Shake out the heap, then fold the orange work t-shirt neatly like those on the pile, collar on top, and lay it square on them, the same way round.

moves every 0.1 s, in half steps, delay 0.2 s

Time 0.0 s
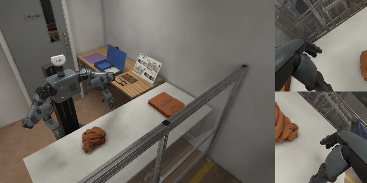C538 R340793496500600499574499433096t517487622i529606624m506607625r482607621e260807535 L436768559500600500425501567096t517513622i529394623m506393625r482393621e434759657

hold
L513496519501494502500
L536490547501484502500
L551484567500476504500
L555482574500474504500
L554484573502474504500
L553484571502474504500
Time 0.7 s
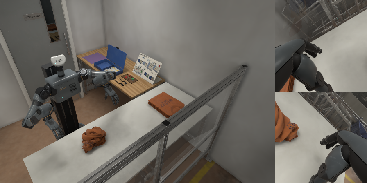C538 R340793496500600499574499433096t517487622i529606624m506607625r482607621e260807535 L445766571498600499416499555096t517513622i529394623m506393625r482393621e434758666

L552482569502474504500
L553484571502474504500e492484547
L554484573502474504500e490480548
L556484572502474504500
L553484571502476505500
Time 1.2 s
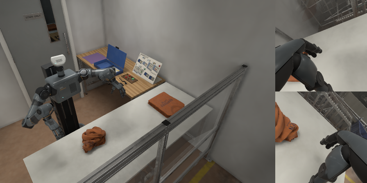C538 R340793496500600500574499433096t517487622i529606624m506607625r482607621e260807535 L459761590494600499406495533096t517513622i529394623m506393625r482393621e433755680

L552484569502476504500e484466544
L553484571502474504500e483464545
L554482573502474504500e485476535
L553484571502474504500e487482525
L553484571502474504500e488486523
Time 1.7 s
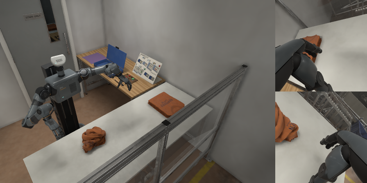C538 R340793496500600499574499433096t517487622i529606624m506607625r482607621e259807535 L474757609490600498401490510096t517513622i529394623m506393625r482393621e429748690

L553482571502474504500
L553484571502476504500
L553484571502476504500
L553484571502474504500
L555484570502474504500
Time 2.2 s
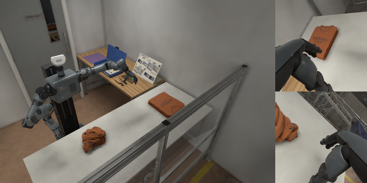C538 R340793496500600499574499433096t517487622i529606624m506607625r482607621e259807535 L488753628487599496402486486096t517513622i529394623m506393625r482393621e427745695

L553484571502474504500
L553484571501474502500
L553484571501476502500
L538488551501482502500
L517496523
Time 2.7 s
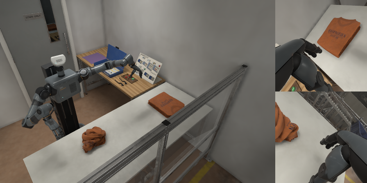C538 R340793496500600499574499433096t517487622i529606624m506607625r482607621e260807535 L501749645484599493408483465096t517513622i529394623m506393625r482393621e427744693

hold
L499498498
hold
hold
R517502499 L492500491500506500500
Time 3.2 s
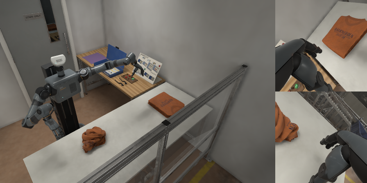C538 R340793496500600499574499433096t517487622i529606624m506607625r482607621e260807535 L504747650484598493410483460096t517513622i529394623m506393625r482393621e428743691

R543508499 L479500477501518497500
R561514495 L470500467501526497500
R567514494 L469500464501528497500e492494517
R566514495 L469500464501528497500e490494517
R566514495 L469498464499528498500
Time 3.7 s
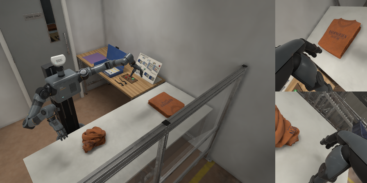C538 R351795496500600500574500433096t517487622i529606623m506607625r482607621e266805531 L499748644485599497404485475096t517513622i529394623m506393625r482393621e426743694

R549510498 L475498474500520500500
L489500490500510500500
hold
R498500501
hold
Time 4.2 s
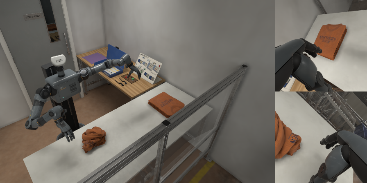C538 R361797495500600500574500433096t517487622i529606623m506607625r482607621e272803528 L494748639486599499402486490096t517513622i529394623m506393625r482393621e425743697

R500500500
R504502498 L496502495500502500500
R513506499 L476506480499514498500
R523512498 L456512465498526495500
R528516499 L447516458498530495500
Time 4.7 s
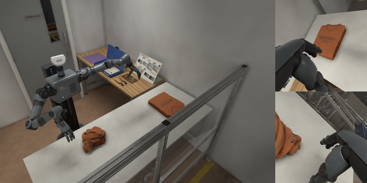C538 R362798495500600499574500433096t517487622i529606623m506607625r482607621e272803528 L494748638486599499401486492096t517513622i529394623m506393625r482393621e425743697

R530518498502500499500 L447516458498532495500
R530516498 L448516457498532496500
R529516496 L448518457498532496500
R529516496 L448516457498532495500
R529516496 L447514458496532495500
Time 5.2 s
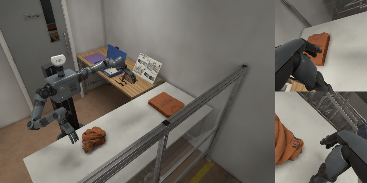C538 R370803494500600500574500433096t517487622i529606623m506607625r482607621e278804527 L479753626492600501403492523096t517513622i529394623m506393625r482393621e420741704

R530518498500498500500 L447516458497532497500e486486513
R530516498 L448516457498532496500e489488509
R530516498500500500500 L448516457498532495500
R530516498 L448516457496532495500
R530516498 L448516457497530497500
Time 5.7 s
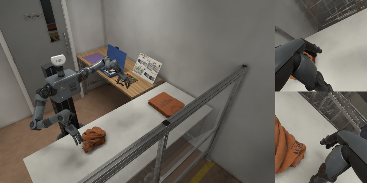C538 R377807493500600500575500433096t517487622i529606623m506607625r482607621e282804526 L466757615496600501413496549096t517513622i529394623m506393625r482393621e417739707

R525516498 L453514462498528496500
R516508497 L472508477498518496500
hold
L498500501
hold
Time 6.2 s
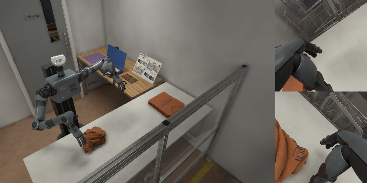C538 R384810493500600500575500433096t517487622i529606623m506607625r482607621e287804526 L456760606501600500426500567096t517513622i529394623m506393625r482393621e417739708

R498500501
hold
R506516499
R518538496
R524556494
R525560493
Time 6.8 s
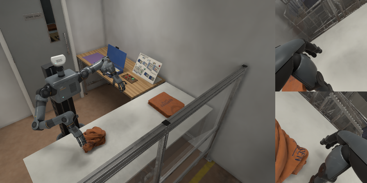C538 R384811493500600500575500433096t517487622i529606623m506607625r482607621e287804526 L455760606500600500426500567096t517513622i529394623m506393625r482393621e416739708

R518556496
R509550500
R503546501
R501544502
R501546502
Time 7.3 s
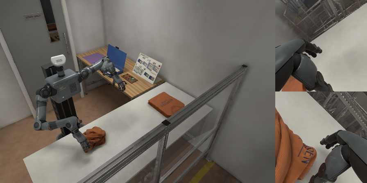C538 R389827492500600500575500433096t517487622i529606623m506607625r482607621e288809530 L456760606500600500426500567096t517513622i529394623m506393625r482393621e416739708

R501546502
R501534502
R500514500
hold
R498500501
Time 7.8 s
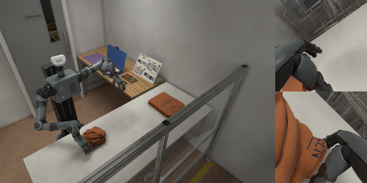C538 R389837492500600500575500433096t517487622i529606623m506607625r482607621e286811532 L456760606500600500426500567096t517513622i529394623m506393625r482393621e416739708

hold
R500502500
R500506500500502500500
R500510500
R500512500
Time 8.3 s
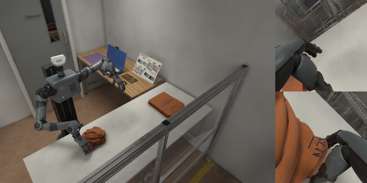C538 R389838492500600500574500433096t517487622i529606623m506607625r482607621e286811533 L455760606500600500426500567096t517513622i529394623m506393625r482393621e416739708

R500512500
R500512500
R500512500
R500512500
R499510503
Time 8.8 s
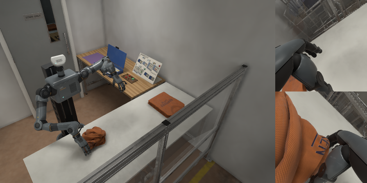C538 R389841492500600500574500433096t517487622i529606623m506607625r482607621e286812534 L456760606500600500426500567096t517513622i529394623m506393625r482393621e416739708

R499510503
R500510500
R499512498
R500512500
R500500500500500500500
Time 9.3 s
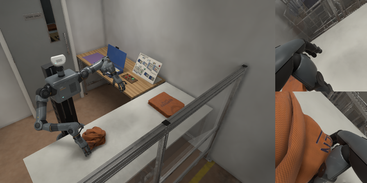C538 R389844492500600500574500433096t517487622i529606623m506607625r482607621e286813534 L455760606500600500426500567096t517513622i529394623m506393625r482393621e416739708

hold
hold
hold
hold
hold
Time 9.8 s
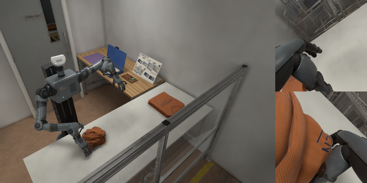C538 R389844492500600500574499433096t517487622i529606623m506607624r482607621e286813534 L456760606500600500426500567096t517513622i529394623m506393625r482393621e416739708

R500496500t500501500i500499500m500499500r500499500
R500492500t500506502i499494501m500493500r501493500
R500492500t500511501i499489501m500488500r501488500
Rt500515501i499486501m500488500r501489500
R500498500t500513500i499488500m500488500r501489500
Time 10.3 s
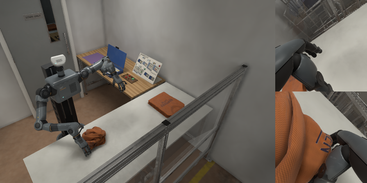C538 R389843492500600500574500433096t517489622i529604624m506605624r482605621e286813534 L456760606500600500426500567096t517513622i529394623m506393625r482393621e416739708

Rt500511500i499488500m500488500r501488500
Rt500512500i499489500m500488500r501488500
Rt500506500i500495500m500489500r501489500
Rt500504500i500495500m500495500r500495500
Rt500503500m500497500r500497500
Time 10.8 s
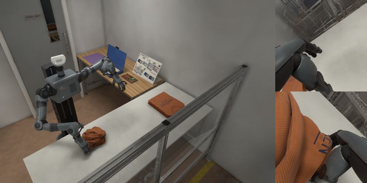C538 R389843492500600500574500433056t517511624i527582625m506584625r484583621e286813534 L456760606500600500426500567096t517513622i529394623m506393625r482393621e416739708

Rt500503500
Rt500512499i500494499m500495499r501494500
Rt501524496i499486498m500491499r501494500
Rt503532491i498481496m500488497r501493500
Rt503529491i499482496m500488498r501493500
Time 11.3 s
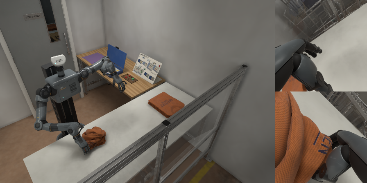C538 R389843492500600500574500433046t517516624i526578625m506578624r485578621e286813534 L456760606500600500426500567096t517513622i529394623m506393625r482393621e416739708

Rt502520492i499485496m500488498r501491500
Rt501512496i499489498m500490499r501492500
Rt501512496i499487497m500492499r501493500
Rt502514495i499486496m500492499r501494500
Rt502516493i499484495m500491498r501494500
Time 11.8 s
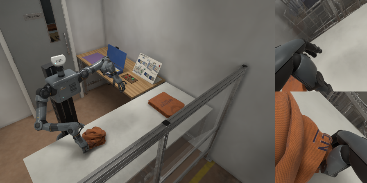C538 R389843492500600500574500433001t519544618i525561623m506562622r486565621e286813534 L456760606500600500426500567096t517513622i529394623m506393625r482393621e416739708

Rt502517492i499483494m500490497r500495500
Rt502518491i499482493m500489496r500495500
Rt502519491m500489496
hold
Ri499482493r500498499
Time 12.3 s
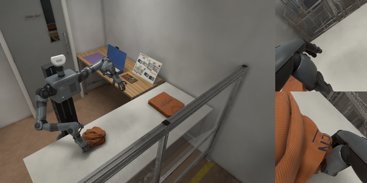C538 R389843492500600500574500433000t519544619i525560624m506560624r487556621e286813534 L456760606500600500426500567096t517513622i529394623m506393625r482393621e416739708

R500498500t502520490m500489495
R503482503i498481493m500488495
R507462506t502521490r500499500
R508452508501500502500
R507452506t502522489i498481492m500488495r500498500
R509452505t502523489i498480492m500487495
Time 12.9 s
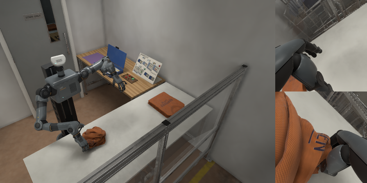C538 R390838493500600500574500433000t519543620i525559625m506559625r487554621e288811533 L456760606500600500426500567096t517513622i529394623m506393625r482393621e416739708

R510452507
R510452507
R508450508t503524488i498479491m500487494r500499500
R510436509496500495500
R513420510492500491500m500486494
